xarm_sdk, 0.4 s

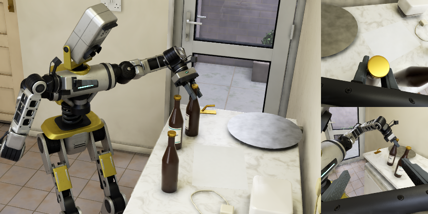R 292 -74 1204, -14 97 -21, 93 20 31, 110. L 409 383 1095, 72 18 -67, 24 -97 0, 24. Camera 1825 -700 1922, -75 48 -45, 52 85 3
right.set_servo_cartesian([292.4, -73.7, 1204.1, 123.9, -67.7, 156.2])
right.set_gripper_position(850)
left.set_servo_cartesian([408.9, 383.0, 1094.8, 179.9, -48.2, 13.8])
left.set_gripper_position(186)

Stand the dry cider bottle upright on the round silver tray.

right.set_servo_cartesian([292.6, -73.8, 1204.0, 123.9, -67.8, 156.2])
left.set_servo_cartesian([409.1, 382.9, 1100.8, 179.9, -48.3, 13.8])
left.set_gripper_position(0)
